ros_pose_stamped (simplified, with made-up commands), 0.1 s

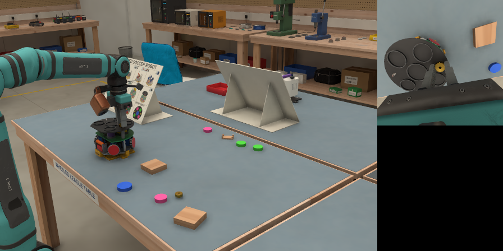R 520 207 143, 1 1 -100, 5 -100 -1, 22. Base. Camera -100 -1189 670, 52 78 -34, 82 -57 -4
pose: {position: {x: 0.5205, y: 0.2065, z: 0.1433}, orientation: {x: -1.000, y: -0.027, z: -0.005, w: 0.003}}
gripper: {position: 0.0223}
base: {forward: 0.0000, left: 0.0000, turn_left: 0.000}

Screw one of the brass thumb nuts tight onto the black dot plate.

pose: {position: {x: 0.5205, y: 0.2060, z: 0.1431}, orientation: {x: -0.967, y: 0.254, z: -0.006, w: 0.001}}
gripper: {position: 0.0000}
base: {forward: 0.0000, left: -0.0001, turn_left: 0.000}
